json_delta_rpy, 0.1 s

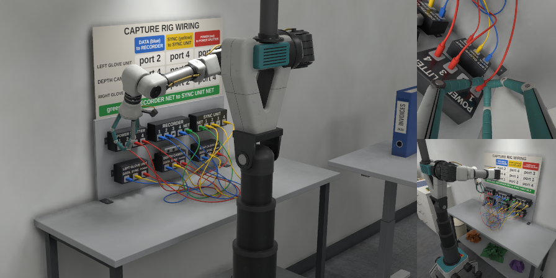R 580 52 210, 36 -9 -93, -20 97 -16, 3, tips 0 -12 198, 3 4 196, -5 5 197. Base. Camera -1193 1428 843, 68 -69 -26, -71 -70 1

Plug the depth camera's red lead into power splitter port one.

{"arm": {"position": {"x": 3.0, "y": 0.0, "z": -0.2}, "grip": 0.23}}
